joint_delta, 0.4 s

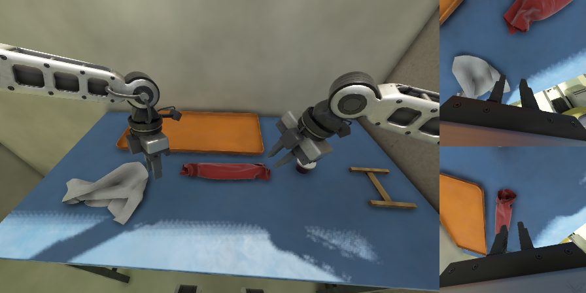R joints 80 54 -80 119 87 -73 -53, 407 -129 133, 13 34 -93, -87 -41 -27, 22. L joints 112 39 -124 108 -70 77 12, 380 189 103, -21 8 -97, -71 -69 10, 30. Torso joints 385. Base. Camera 121 3 460, 70 3 -71, 4 -100 0

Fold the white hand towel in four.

R498502507492519503513500 L504524495524485501368499 T499 B500500500
